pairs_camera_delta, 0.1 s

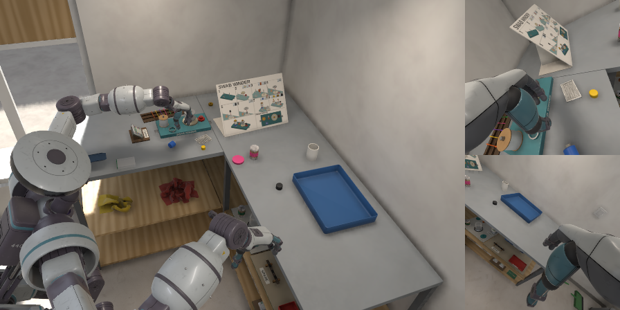R 71 329 1259, -4 75 66, 88 -29 38, 119, tips 21 -14 152, 30 130 154, 6 130 155. L -276 -173 2131, -4 76 65, -64 48 -60, 43, tips 21 -26 153, 34 -89 155, 9 -90 154. Base. Camera 1387, 4 -75 -66

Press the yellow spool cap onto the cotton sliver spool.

R: position x=+0 y=+0 z=+0 rotation rx=+0.1 ry=+0.0 rz=+0.0 thumb thumb_x=+0 thumb_y=+0 thumb_z=+0 | L: position x=+43 y=+33 z=-15 rotation rx=-0.1 ry=+2.0 rz=+1.8 grip=+1 thumb thumb_x=+0 thumb_y=-2 thumb_z=+0 index index_x=+0 index_y=+2 index_z=+0 middle middle_x=-1 middle_y=+1 middle_z=+0 | base forward=+0 left=+0 turn_left=+0.0
